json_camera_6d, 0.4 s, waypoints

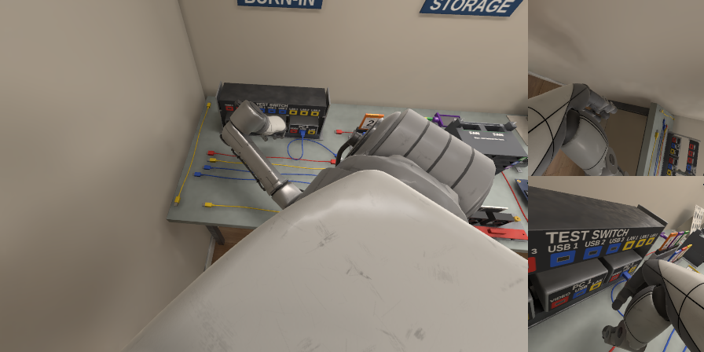R 28 -158 869, -7 35 93, 91 -37 21, 14, tips 15 29 134, 16 72 135, 7 46 80, -11 43 71. L -269 473 531, 40 -85 34, 56 -6 -83, 104, tips 9 10 133, 25 -112 135, 6 -113 135, -11 -113 131. Base. Head -47 59. Camera 751, 0 -52 -85
{"right": {"position": [0.028, -0.158, 0.869], "rotation": [-0.418, -0.861, 0.291, 0.905, -0.368, 0.211], "gripper": 0.014, "thumb": [0.015, 0.029, 0.134], "index": [0.016, 0.072, 0.135], "middle": [0.007, 0.046, 0.080], "ring": [-0.011, 0.043, 0.071]}, "left": {"position": [-0.269, 0.473, 0.531], "rotation": [-0.723, -0.523, -0.452, 0.561, -0.063, -0.825], "gripper": 0.104, "thumb": [0.009, 0.010, 0.133], "index": [0.025, -0.112, 0.135], "middle": [0.006, -0.113, 0.135], "ring": [-0.011, -0.113, 0.131]}, "base": [0.000, 0.000, 0.000], "head": [-0.814, 1.022]}

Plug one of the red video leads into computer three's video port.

{"right": {"position": [-0.071, -0.148, 0.872], "rotation": [-0.756, -0.637, 0.152, 0.637, -0.660, 0.398], "gripper": 0.014, "thumb": [0.015, 0.029, 0.134], "index": [0.016, 0.072, 0.135], "middle": [0.007, 0.047, 0.080], "ring": [-0.011, 0.044, 0.071]}, "left": {"position": [-0.269, 0.474, 0.531], "rotation": [-0.723, -0.522, -0.452, 0.561, -0.063, -0.825], "gripper": 0.104, "thumb": [0.009, 0.010, 0.133], "index": [0.025, -0.112, 0.135], "middle": [0.006, -0.113, 0.135], "ring": [-0.011, -0.113, 0.131]}, "base": [0.000, 0.000, 0.000], "head": [-0.814, 1.022]}
